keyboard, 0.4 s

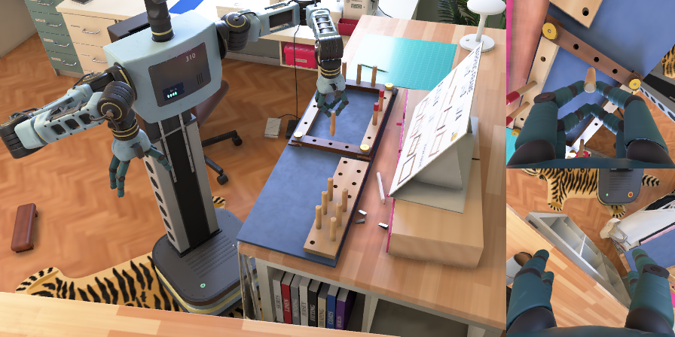R -349 831 883, 0 100 0, 79 0 62, 112, tips 19 -66 131, 19 66 131, -19 66 131, -19 -66 131. L 163 988 1298, 3 100 -1, -99 3 -13, 8, tips 19 11 130, 19 -13 131, -19 -4 128, -19 6 127. Base. Camera 2049, -6 69 73, 100 9 0

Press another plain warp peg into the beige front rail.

L> a18 w90 l1 x8
